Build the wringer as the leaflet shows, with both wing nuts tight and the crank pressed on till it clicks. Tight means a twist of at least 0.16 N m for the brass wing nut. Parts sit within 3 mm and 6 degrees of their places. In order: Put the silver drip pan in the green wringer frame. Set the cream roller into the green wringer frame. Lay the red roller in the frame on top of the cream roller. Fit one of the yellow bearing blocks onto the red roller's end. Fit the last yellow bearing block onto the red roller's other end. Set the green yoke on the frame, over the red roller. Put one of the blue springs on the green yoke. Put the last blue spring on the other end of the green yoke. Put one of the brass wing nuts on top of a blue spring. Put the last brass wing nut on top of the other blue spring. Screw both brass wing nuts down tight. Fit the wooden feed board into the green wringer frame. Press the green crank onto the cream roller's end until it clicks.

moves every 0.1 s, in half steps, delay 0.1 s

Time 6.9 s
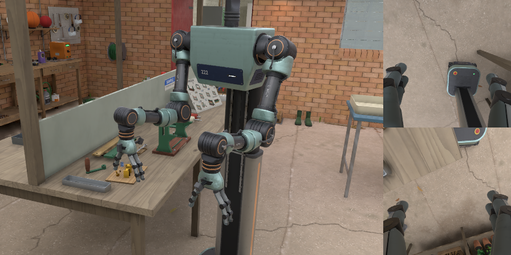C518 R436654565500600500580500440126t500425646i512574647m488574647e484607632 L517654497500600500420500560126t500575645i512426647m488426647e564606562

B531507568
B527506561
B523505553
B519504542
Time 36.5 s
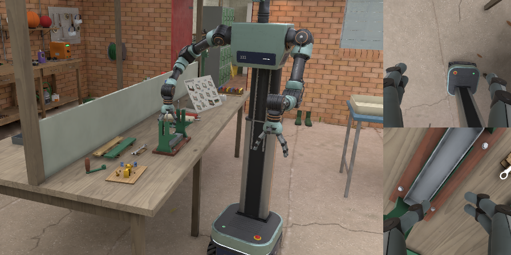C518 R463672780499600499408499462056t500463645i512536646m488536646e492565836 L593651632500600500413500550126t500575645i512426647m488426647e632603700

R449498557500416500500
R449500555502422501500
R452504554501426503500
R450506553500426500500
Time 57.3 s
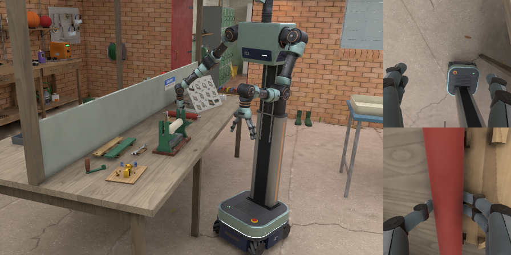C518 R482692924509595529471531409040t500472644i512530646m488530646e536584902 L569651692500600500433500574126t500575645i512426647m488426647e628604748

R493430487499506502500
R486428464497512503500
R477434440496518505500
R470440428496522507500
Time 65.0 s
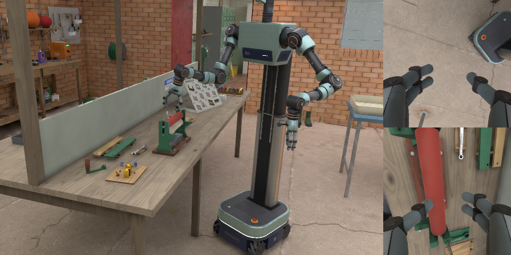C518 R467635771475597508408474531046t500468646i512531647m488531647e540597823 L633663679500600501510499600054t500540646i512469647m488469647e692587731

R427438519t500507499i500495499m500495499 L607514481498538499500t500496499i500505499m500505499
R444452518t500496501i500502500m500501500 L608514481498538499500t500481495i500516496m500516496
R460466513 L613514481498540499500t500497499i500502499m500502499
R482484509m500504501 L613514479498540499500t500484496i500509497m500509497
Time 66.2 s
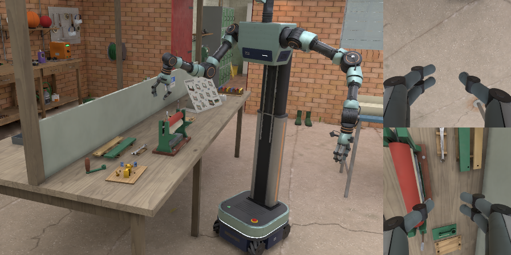C518 R451621774475597508408474531042t500470645i512529646m488528646e524587823 L696674667500600501578500562038t500528645i512473647m488473647e711554721

L507492504
hold
hold
hold
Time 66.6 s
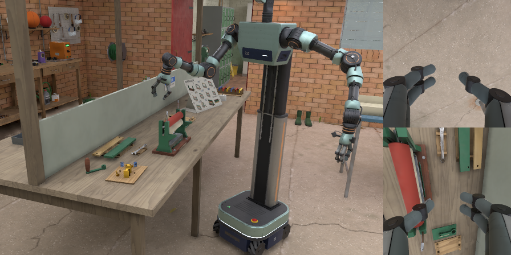C518 R451621774475597508408474531042t500470645i512529646m488528646e524587823 L698674666500600501581500559038t500528645i512473647m488473647e711555721

B500502497
B500505492
B500509486
B500512481
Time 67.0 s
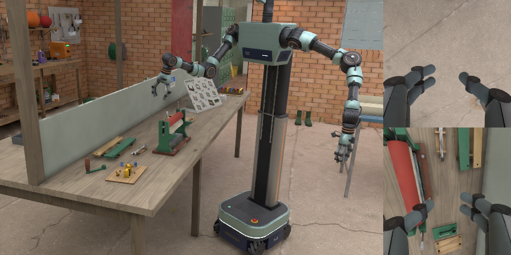C518 R451621775475597508409474532042t500470645i512529646m488528646e525587823 L697674665500600500581500558038t500528645i512473647m488473647e710555719

B500515475
B501518470
B501522464
B501525459
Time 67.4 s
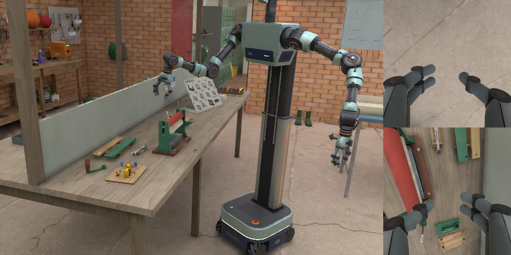C518 R453621785476597510412474540042t500470645i512529646m488528646e529587825 L688674653500600500586500551038t500528645i512473647m488473647e707555708

B501527456
L499502491 B501530449
L495508488 B502533445
L495510490 B502536441
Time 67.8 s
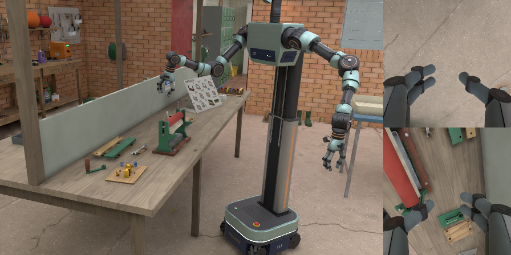C518 R457621801478597513419474552042t500470645i512529646m488528646e537585826 L671673636500600500593500538038t500528645i512473647m488473647e697559690

B502539437
B502542431
R503498509 B502543429
B502545426
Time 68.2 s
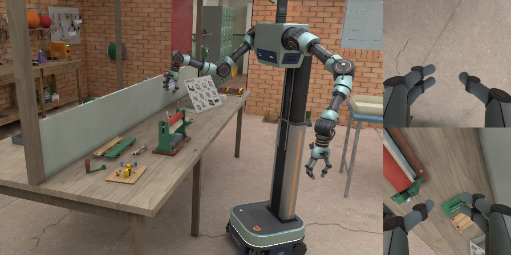C518 R466621819481597518430474567042t500470645i512529646m488528646e550585829 L644675615500600500598500519038t500528645i512473647m488473647e680560665

B503546424
B503548421
B503549419
B503549418
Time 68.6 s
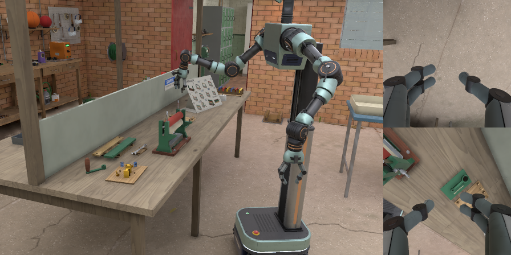C518 R482621839486597522448474581042t500470645i512529646m488528646e565585829 L607675600500600500600500495038t500528645i512473647m488473647e654561640

B504551416
B504551417
B504552414
B504551414
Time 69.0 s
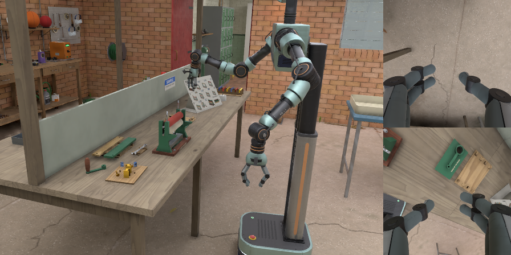C518 R501621854491597524467474591042t500470645i512529646m488528646e582585825 L569674593500600500596500473038t500528645i512473647m488473647e620560619

B504551415
B503550417
B503551416
B503550418
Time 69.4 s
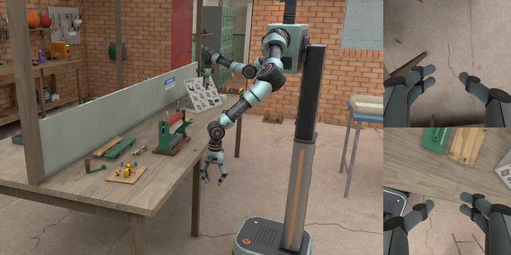C518 R530621867499597526495474597042t500470645i512529646m488528646e597585817 L519675597500600500584500446038t500528645i512473647m488473647e581560609

B504548421
B503546423
B503545425
B502544428
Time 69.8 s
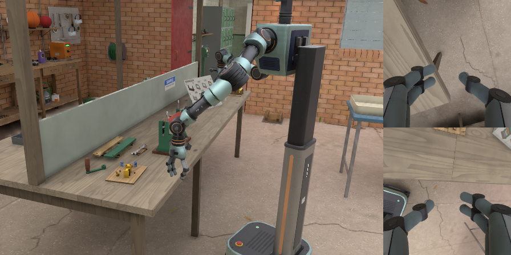C518 R556621871505597525519474595042t500470645i512529646m488528646e609585806 L481675611500600500569500428038t500528645i512473647m488473647e542560608

B502542430
B502539435
B502537440
B502535444
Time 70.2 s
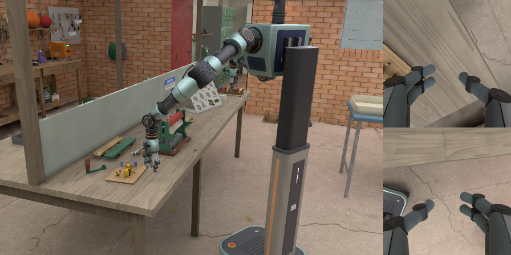C518 R576621870509597524536474590042t500470645i512529646m488528646e618585794 L454675629500600500554500416038t500528645i512473647m488473647e510560615

B501532447
B501529452
B501526457
B501524461
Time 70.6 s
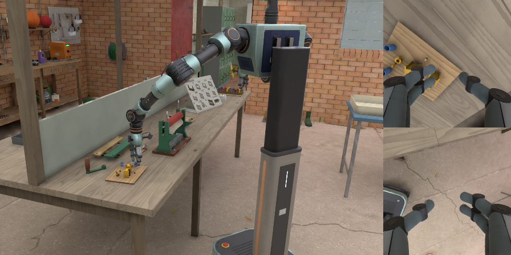C518 R594621865514597522551474582042t500470645i512529646m488528646e622585784 L431675650500600500539500408038t500528645i512473647m488473647e486560625

B500520466
B500517471
B500513478
B500511483
